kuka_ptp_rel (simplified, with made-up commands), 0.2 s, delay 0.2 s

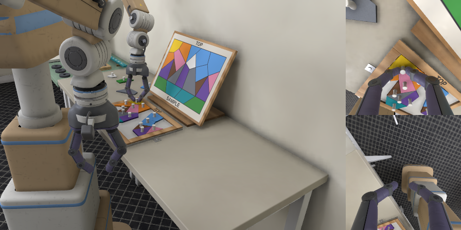R joints 96 60 -123 135 -67 -17 -20, 237 -342 155, 0 0 -100, -100 0 0, 23, tips 0 -20 146, 0 20 146. L joints 76 43 -124 103 -44 -13 -53, 287 282 32, -4 -12 -99, 95 -30 0, 7, tips 0 11 146, 0 -12 146. Torso joints 644. Base. Camera 343 -848 528, 7 89 -45, 100 -7 2

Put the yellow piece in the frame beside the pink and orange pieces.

L: GRIP(22.2)
L: SET_thumb({thumb_x 0.0, thumb_y 7.5, thumb_z 0.1})
L: SET_index({index_x 0.0, index_y -6.6, index_z 0.2})
